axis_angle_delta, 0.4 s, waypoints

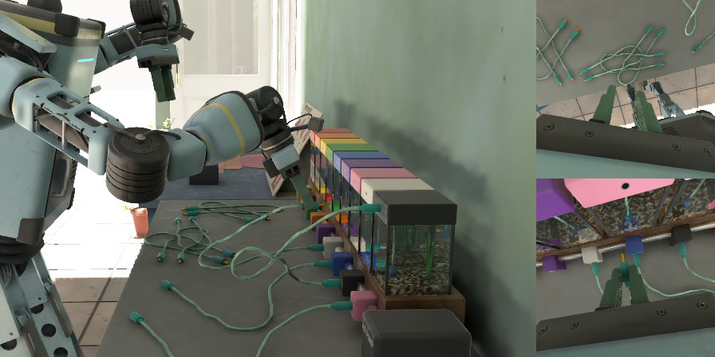R 582 -201 993, 47 0 -88, 0 -100 0, 12. L 278 144 1173, 19 -9 -98, -45 -89 0, 30. Base. Camera 420 -1527 1294, 6 98 -19, 100 -6 1

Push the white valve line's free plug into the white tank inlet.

right position: 1.8 -9.9 4.2; rotation: 0.15 0.99 -0.02 0.4; gripper: 0.0
left position: 0.0 0.0 0.1; rotation: 0.54 -0.84 -0.01 0.1
base: 0.0 0.0 0.0
